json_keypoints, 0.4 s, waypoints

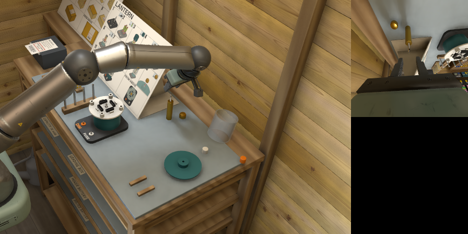R 701 -15 163, 0 53 -85, -100 0 0, 35. Camera -62 -975 1100, 48 58 -66, 81 -58 8
{"arm": {"points": [701.4, -78.8, 264.4, 728.9, -15.0, 162.7, 673.7, -15.0, 162.7]}}

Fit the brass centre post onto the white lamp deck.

{"arm": {"points": [701.1, -79.5, 192.9, 728.9, -16.0, 91.2, 673.7, -15.9, 91.1]}}
